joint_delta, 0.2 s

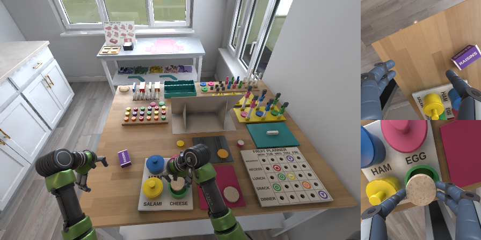R joints -23 4 117 -148 94 -44, 444 -6 971, 0 0 -100, -23 -97 0, 58, tips 0 -38 145, 12 37 146, -12 37 146. L joints 26 4 122 30 -96 140, 474 349 997, 1 0 -100, 90 -43 0, 103, tips 0 60 145, 12 -60 146, -12 -59 146. Torso joints 683. Base. Camera 114 -3 1691, 70 -3 -71, -5 -100 0

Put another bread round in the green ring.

R501497502501496497485t500504500i500497499m500496500 L500500500500500500499t500500500i500500500m500500500 B500500500
